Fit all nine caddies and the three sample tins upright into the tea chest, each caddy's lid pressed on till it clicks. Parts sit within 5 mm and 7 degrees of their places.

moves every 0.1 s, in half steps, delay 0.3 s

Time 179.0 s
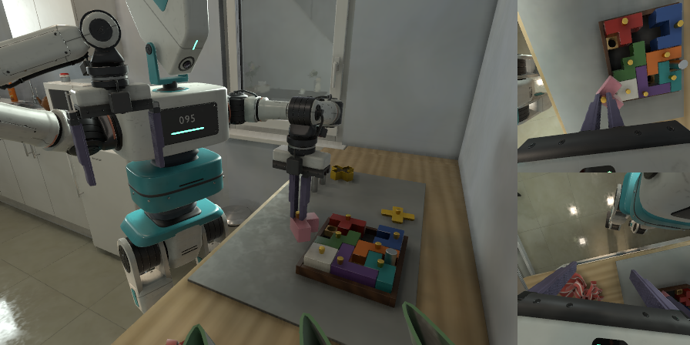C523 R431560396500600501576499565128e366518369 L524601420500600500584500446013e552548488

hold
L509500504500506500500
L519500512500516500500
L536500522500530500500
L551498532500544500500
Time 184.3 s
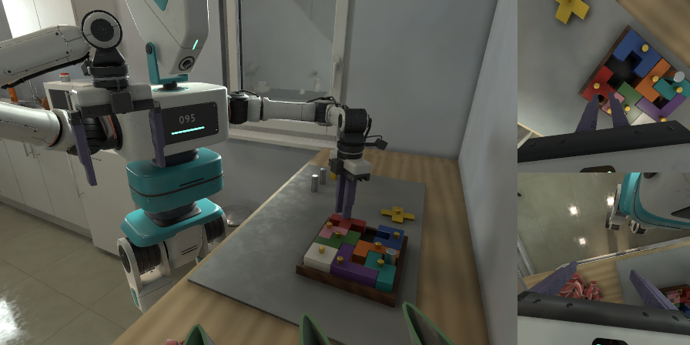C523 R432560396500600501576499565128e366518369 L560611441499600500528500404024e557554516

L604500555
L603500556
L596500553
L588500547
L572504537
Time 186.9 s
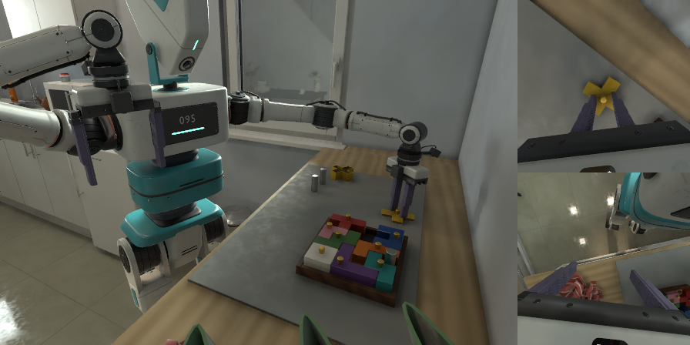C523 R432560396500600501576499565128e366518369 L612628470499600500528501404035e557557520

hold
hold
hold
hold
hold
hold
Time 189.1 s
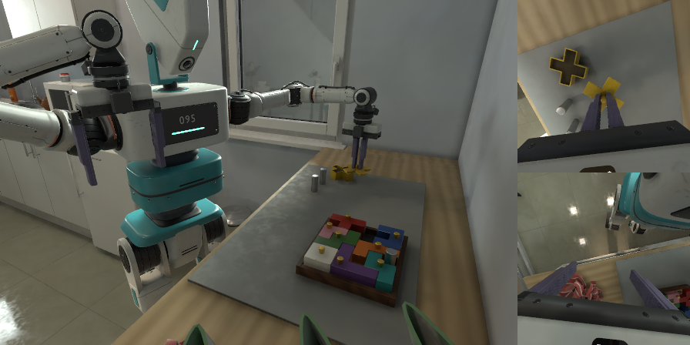C523 R432560396500600501576499565128e366518369 L591610526500600500582500443013e534547570

L486504542502486501500
L493508522500492500500
L497510510
L500506503
L500504500
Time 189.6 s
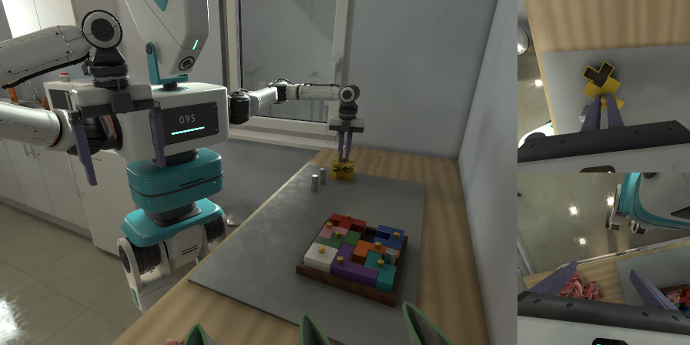C523 R432560396500600501576499565128e366518369 L584610545500600500592500462013e519545582

hold
hold
hold
L504506505
L506512515
L509516524
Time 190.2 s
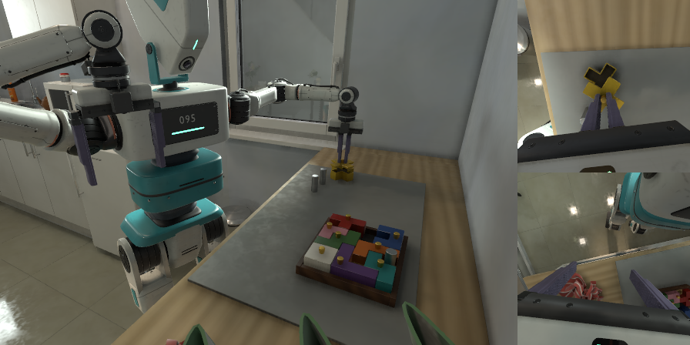C523 R432560396500600501576499565128e366518369 L584612545500600500593500463013e518545582

L511516531
L512514527
L508516519
L504516508
L500516503
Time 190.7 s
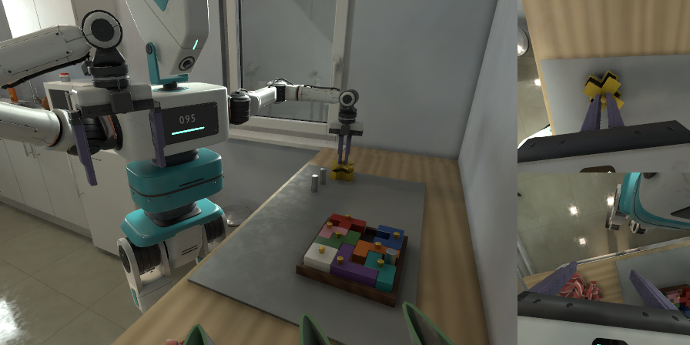C523 R432560396500600501576499565128e366518369 L586616551499600500593500462013e518545582

L500516500
L500514500
L501512498
L500512500
L500514500
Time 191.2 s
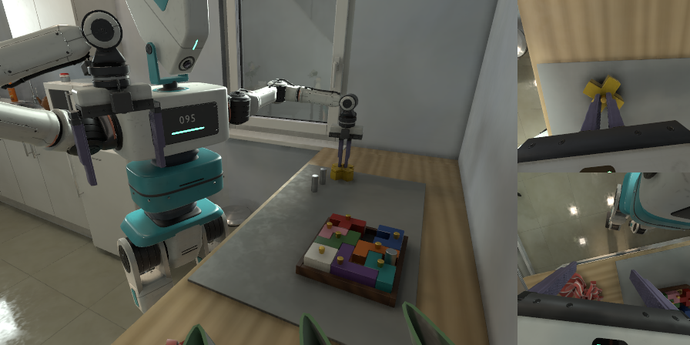C523 R432560396500600501576499565128e366518369 L587620553500600500593500462013e518545582

L500518500
L500520500
L500518500
hold
hold
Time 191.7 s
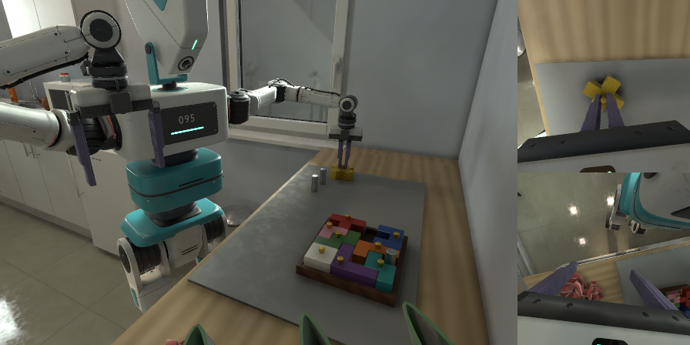C523 R431560396500600501576499565128e366518369 L587621553500600500593500463013e518545582

L500506500
L500490497
L499456484500498500500
L494426468500496500500
L491420446500492500500
L491430426500490500500e533508480
L492454406500488503500
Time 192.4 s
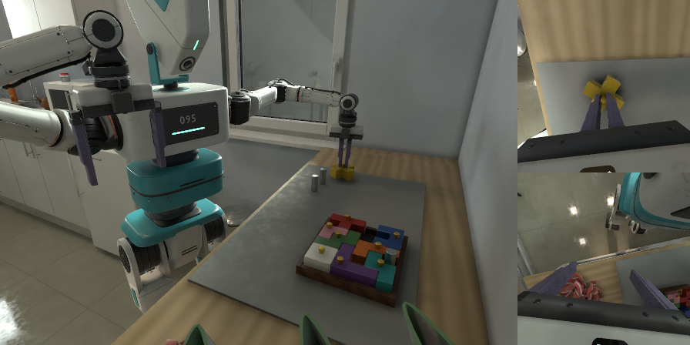C523 R432560396500600501576500565128e366518369 L587617552500600500593500463013e518545582

L488476390499486502500
L486492383500484500500
L487498382500484500500
L487500382499484502500
L487500382497484500500
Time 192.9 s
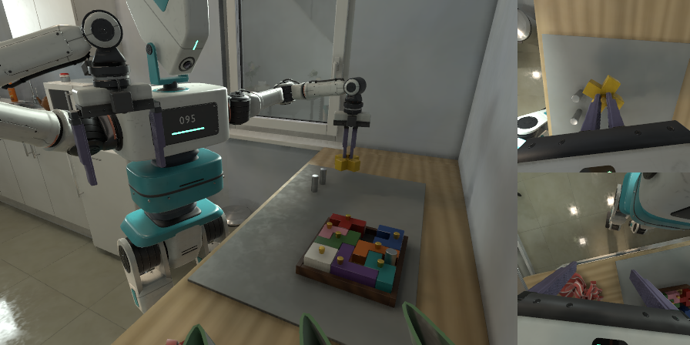C523 R432560396500600501576499565128e366518369 L584602529500600500596500473013e527546576

L487498382498484499500
L487500382500484500500
L485500381499484502500
L487500382497484500500e544506413
L487498382498486499500e538498408
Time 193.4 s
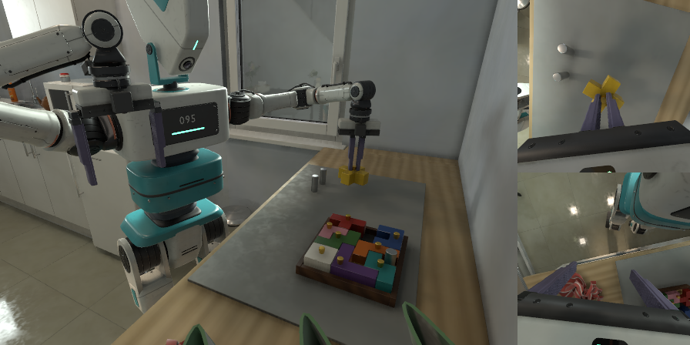C523 R432560396500600501576499565128e366518369 L581601496500600500599500488013e543549560

L487498382498486499500e531500400
L487500382498484499500
L486500383498484499500
L487498389498486499500
L488498400498486499500
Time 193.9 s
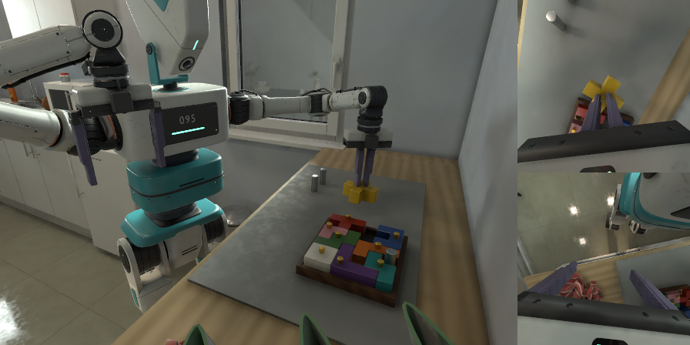C523 R432560396500600501576499565128e366518369 L577601464499600500600501503013e555550533

L491502420498488499500
L493506440498492499500
L498514463
L499522482500498500500
L500522493
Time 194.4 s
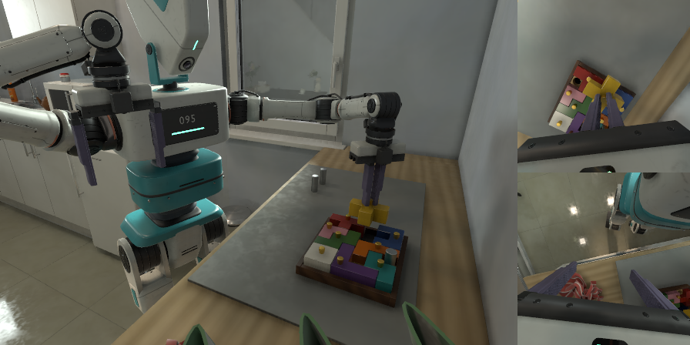C523 R432560396500600501576499565128e366518369 L574602435500600500599500517013e557551506

L501516498
L500508500
hold
hold
hold
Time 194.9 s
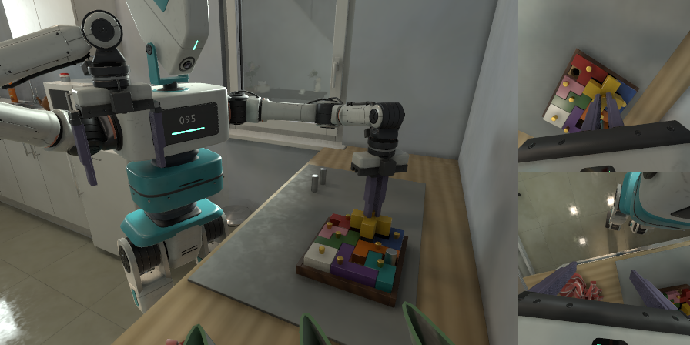C523 R432560396500600501576499565128e366518369 L574607429500600500598500519013e556553501

L499502502
L499508502
L499510502500502500500
L500510500
L500510500
L500510500
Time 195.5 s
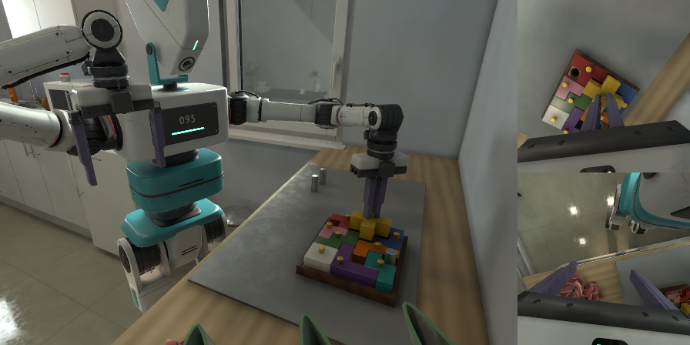C523 R432560396500600501576499565128e366518369 L574607430500600500598500519013e556553501

L500510500
L500510500
L500508500
L500508500
L500510500
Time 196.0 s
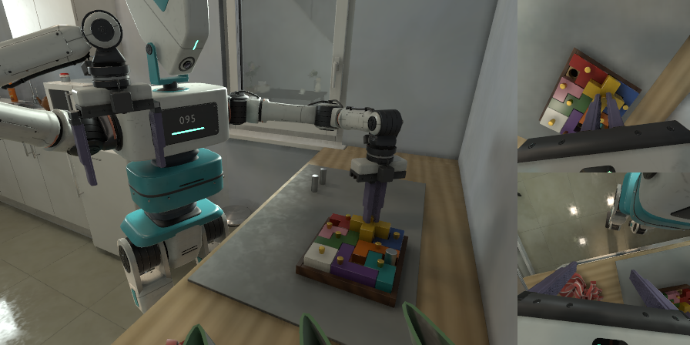C523 R432560396500600501576499565128e366518369 L574610430500600500598500518013e556555502

L500510500
L500510500
L500510500
L500510500e500498503
L500508500e500496503
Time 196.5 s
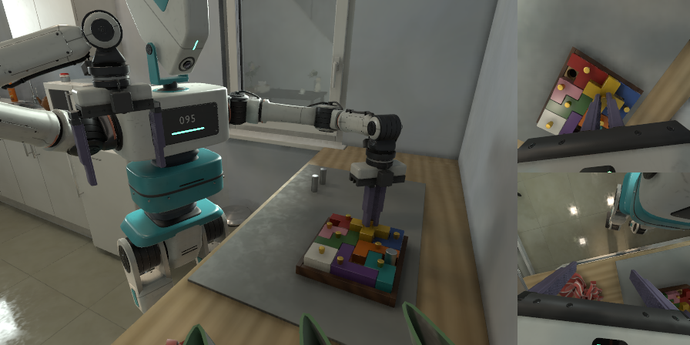C523 R432560396500600501576499565128e366518369 L574613430500600500598500518013e556556502

L500508500
L499510502
L500510500
L500510500499500502511
hold
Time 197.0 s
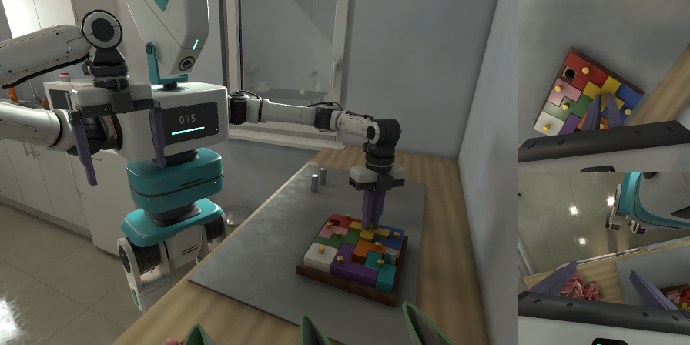C523 R432560396500600501576499565128e366518369 L574616430500600500598500518013e556556502

hold
hold
hold
hold
L499488502
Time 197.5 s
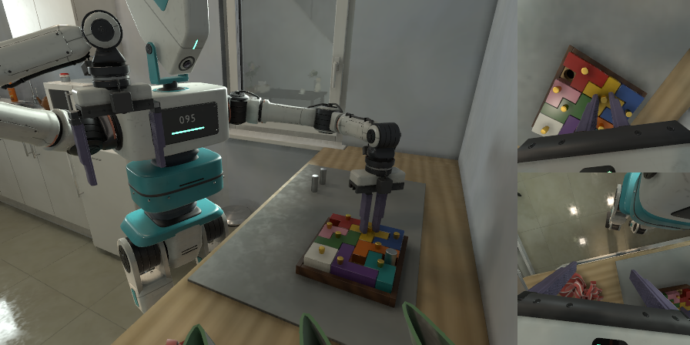C523 R432560396500600501576499565128e366518369 L574618430499600499598501518024e556557503

L497472508501500498524
L493456525
L489450544500500500500
L485462569
L479482590500502500500
L474496606
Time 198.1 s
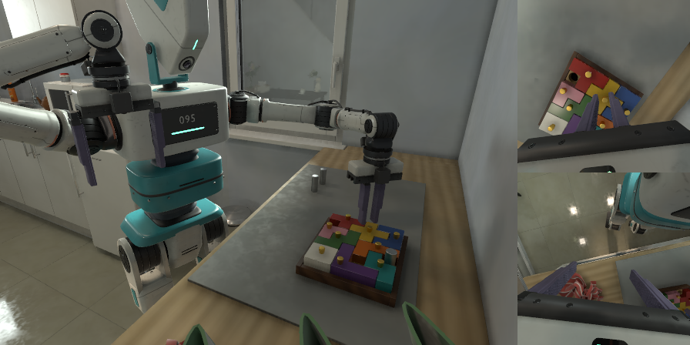C523 R432560396500600501576499565128e366518369 L573611433500600500598500518024e557555505

L473500615500502503500
L472502619
L470502621502502501500
L470502621
L470500621503504502500
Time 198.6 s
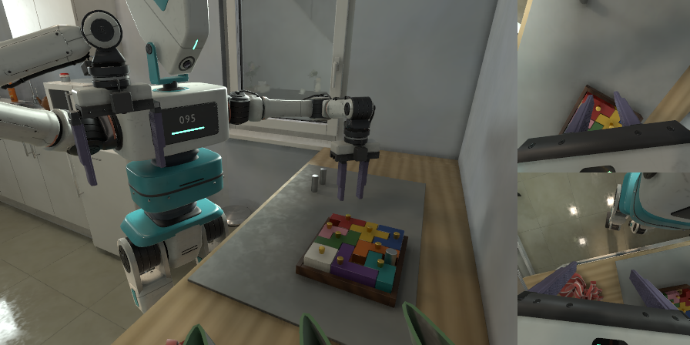C523 R432560396500600501576499565128e366518369 L566607460500600499599500517048e556554531

L470500621
L470502618e417474605
L471502614500502503500e408478594
L474500606e405486581
L479500587502502501500e419484556
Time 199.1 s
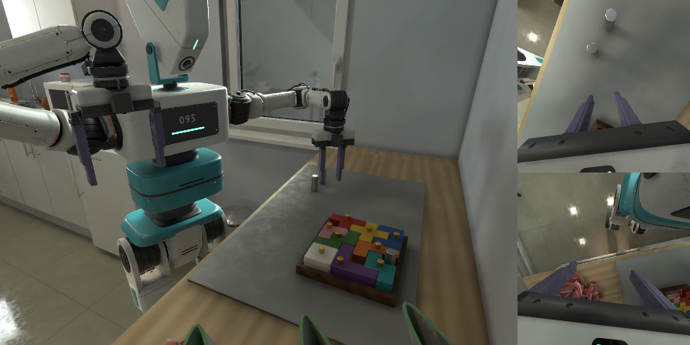C523 R432560396500600501576499565128e366518369 L558607494500600499599500515048e541548563

L485502566e437490540
L491504541
L496508522
L498510509
L500508503
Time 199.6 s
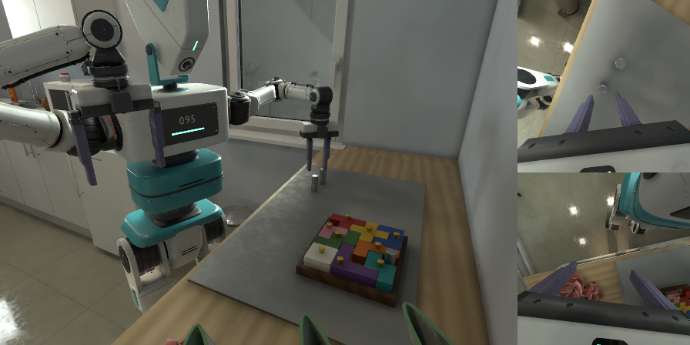C523 R432560396500600501576499565128e366518369 L552608517500600499599500513048e517544583

hold
hold
hold
L501508498
L503518500
L502532501
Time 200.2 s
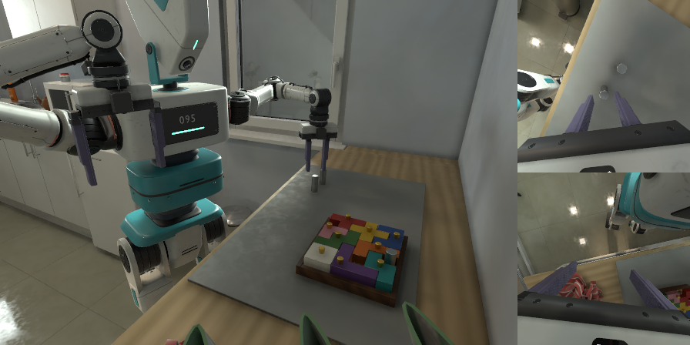C523 R432560396500600501576499565128e366518369 L551610519499600500599501513048e514543584

L500540500
L500534500
L500522500
L499512502
hold
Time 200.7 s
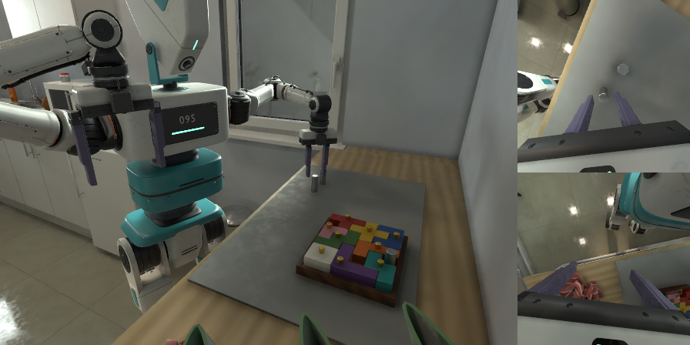C523 R432560396500600501576499565128e366518369 L552616519499600500599501513048e515542584

hold
L501498498500500500460
L501498498500500500460
L500500500500500500460
hold
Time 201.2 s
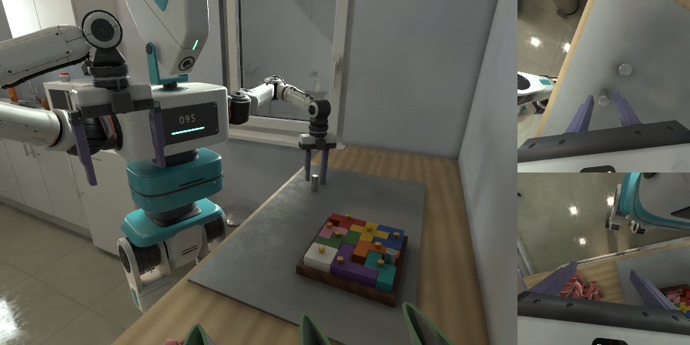C523 R432560396500600501576499565128e366518369 L552619519499600500599501513048e515542584

L500500500500500500464
hold
hold
hold
hold
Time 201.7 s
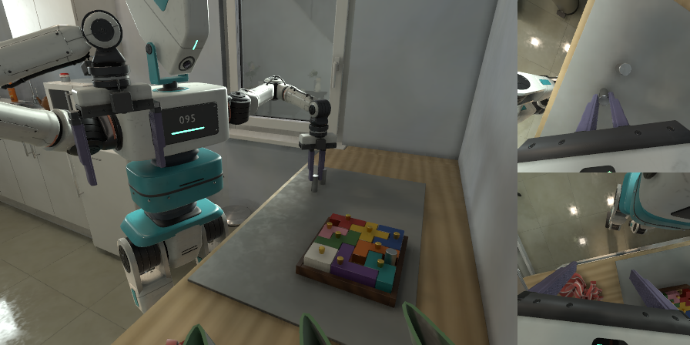C523 R432560396500600501576499565128e366518369 L552619519499600500599501513024e515542584

hold
L500486497
L500468493
L501444476
L502426454
L502430428
L503444407
L505468391
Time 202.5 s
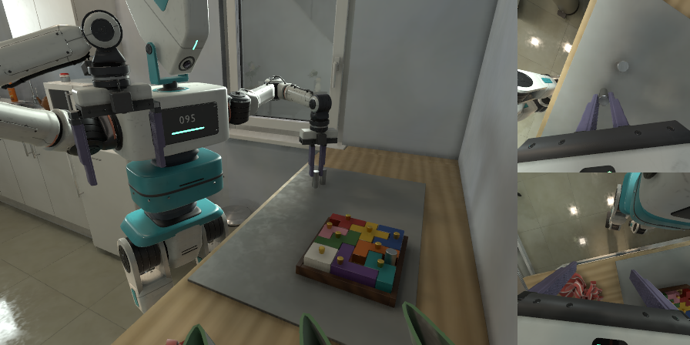C523 R431560396500600501576499565128e366518369 L552612517500600500599500513024e517542583

L504488380
L504498377
L504500377498500499500e571520383
L505500375e557514383
L506500376e544510383
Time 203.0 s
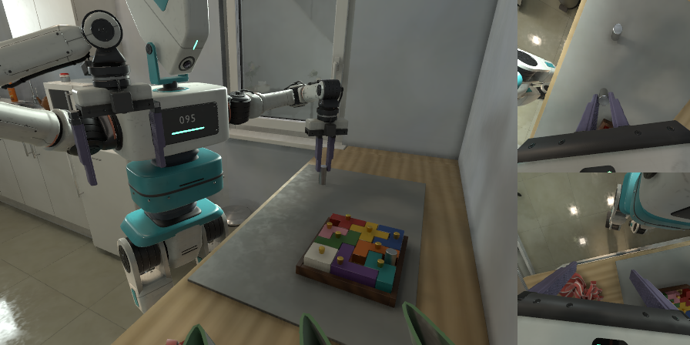C523 R432560396500600501576499565128e366518369 L553600494499600500599501513024e541548563

L506500376
L506498376
L505500378
L505500378
L506500376
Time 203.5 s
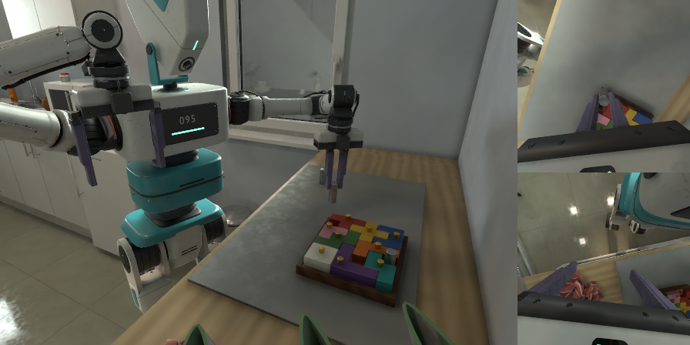C523 R432560396500600501576499565128e366518369 L555599457499600501599501513024e556552529

L506502376
L507500382e471482393
L508500390
L508500410
L507506432
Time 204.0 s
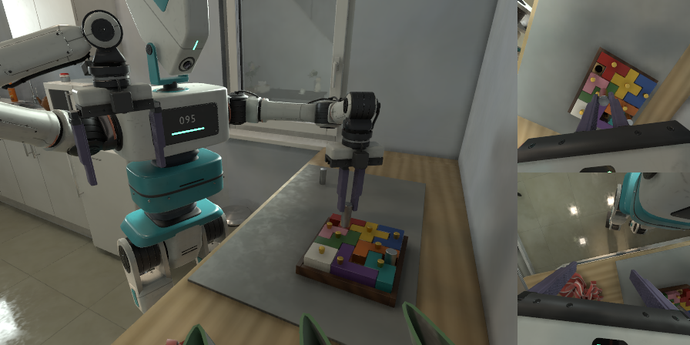C523 R432560396500600501576500565128e366518369 L556599423499600501599501513024e555552494

L507514458
L506524479
L506524492
L502516497
L500508500
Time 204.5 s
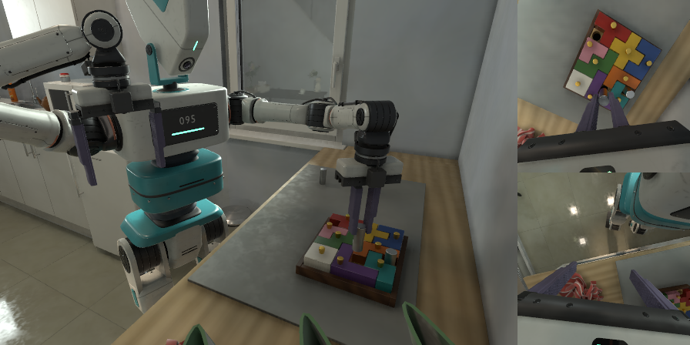C523 R432560396500600501576499565128e366518369 L557601401499600501599501513024e545548473

hold
hold
hold
L500504500
L500508503
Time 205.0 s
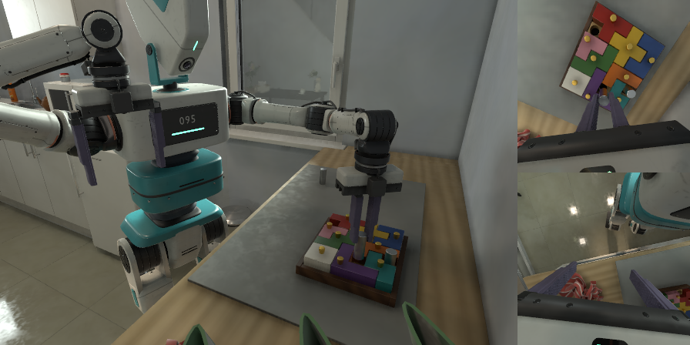C523 R432560396500600501576499565128e366518369 L557605400500600500599500513024e545550473

L499510504
L499510502
L500510500
L500510500
L502510501
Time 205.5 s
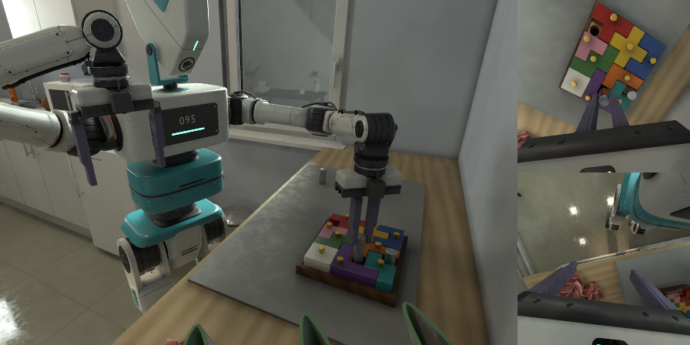C523 R432560396500600501576499565128e366518369 L557606400500600500599500513024e545551473

L502510501
L500512500
L500512500
L500510500
L500510500
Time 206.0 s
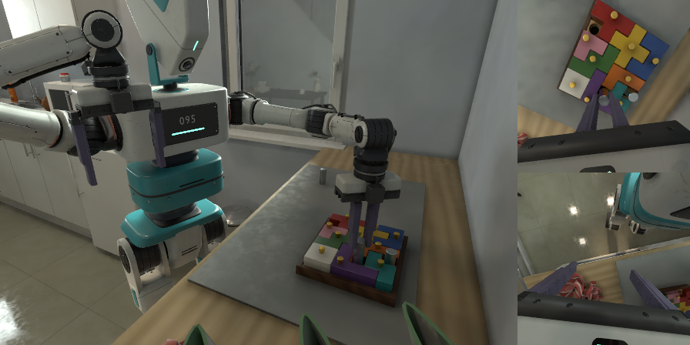C523 R432560396500600501576499565128e366518369 L557609400500600500599500513024e546553474

L500510500
L500510500
L500510500
L500512500
L500512500
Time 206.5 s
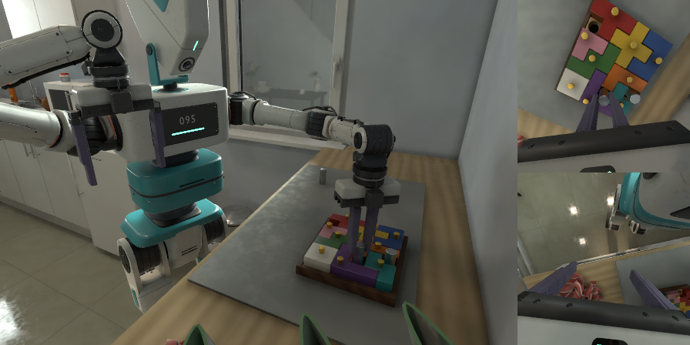C523 R432560396500600501576499565128e366518369 L557612400500600500599500513024e546554474

L500510500
L500510500
L500510500
L500508500500500500510
L500504500
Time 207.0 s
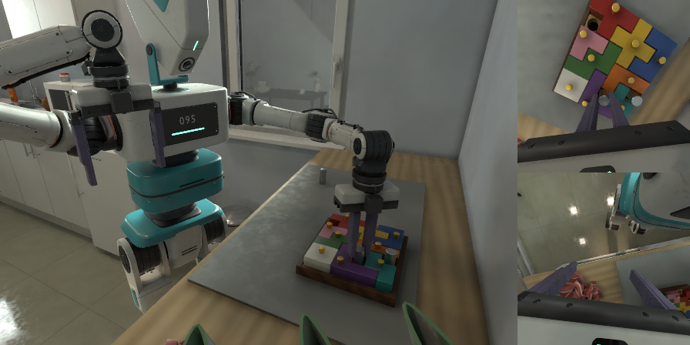C523 R432560396500600501576499565128e366518369 L557615400500600500599500513024e546556474

hold
hold
hold
hold
hold
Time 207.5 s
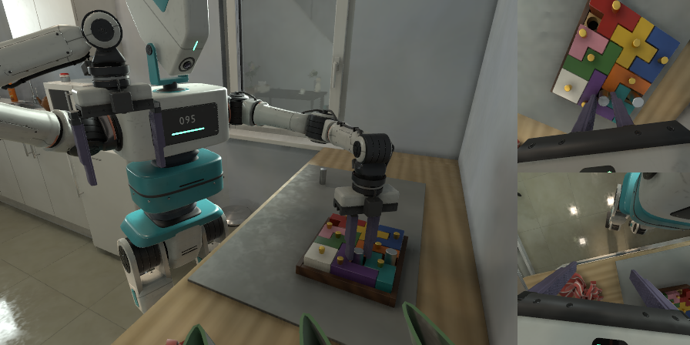C523 R432560396500600501576499565128e366518369 L557617400500600500599500513034e546557474

hold
L500488510
L502474524500500500514
L503460545e526482548
L503456565500502500500
L505470589502504501500
L504488606500504503500
L507498616502504501500
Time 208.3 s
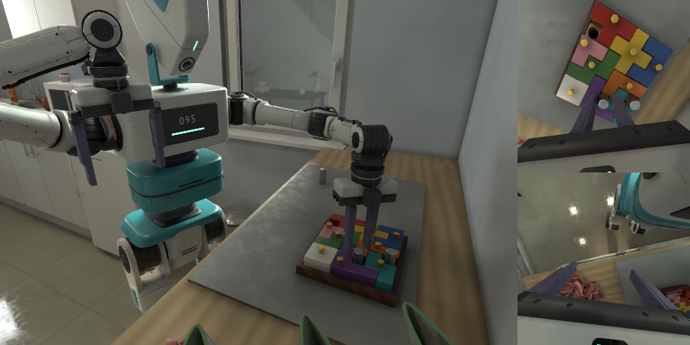C523 R432560396500600501576499565128e366518369 L557612406500600499599500513046e549555480

L506500620502506501500
L505500622
L505500622502504501500e500490618
L506502620502506501500
L506502620
